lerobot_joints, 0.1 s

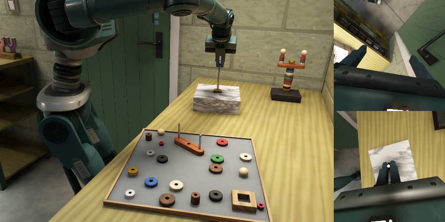R joints 101 23 -111 82 -68 47 -18, 557 -8 181, 18 47 -86, 94 -35 1, 7. L joints -5 111 21 122 116 -91 37, 330 350 305, 0 0 -100, 0 100 0, 110. Torso joints 455. Base. Camera 220 -1041 436, 11 91 -40, 99 -12 1
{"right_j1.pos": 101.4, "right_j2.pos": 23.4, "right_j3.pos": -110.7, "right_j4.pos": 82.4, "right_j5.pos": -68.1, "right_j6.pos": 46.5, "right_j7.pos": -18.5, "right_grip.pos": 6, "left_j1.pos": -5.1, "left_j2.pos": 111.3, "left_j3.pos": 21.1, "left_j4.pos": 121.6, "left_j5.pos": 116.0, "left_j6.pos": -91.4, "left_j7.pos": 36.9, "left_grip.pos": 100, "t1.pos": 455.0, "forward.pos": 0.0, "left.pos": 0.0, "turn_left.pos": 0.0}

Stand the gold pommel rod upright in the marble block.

{"right_j1.pos": 100.9, "right_j2.pos": 23.1, "right_j3.pos": -110.9, "right_j4.pos": 81.9, "right_j5.pos": -68.2, "right_j6.pos": 46.6, "right_j7.pos": -18.7, "right_grip.pos": 0, "left_j1.pos": -5.2, "left_j2.pos": 111.4, "left_j3.pos": 21.1, "left_j4.pos": 121.5, "left_j5.pos": 116.1, "left_j6.pos": -91.3, "left_j7.pos": 36.8, "left_grip.pos": 100, "t1.pos": 455.0, "forward.pos": -0.2, "left.pos": -0.1, "turn_left.pos": 0.0}
